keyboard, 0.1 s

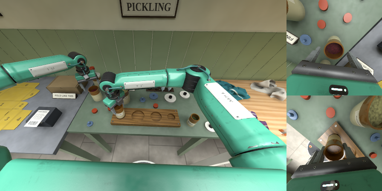R -149 484 327, 1 100 1, 57 -1 82, 59. L -363 470 500, 0 100 -1, -91 0 -42, 92. Base. Camera 592, 0 74 67, 100 0 0

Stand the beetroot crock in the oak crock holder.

R> f5 x10 L> f11
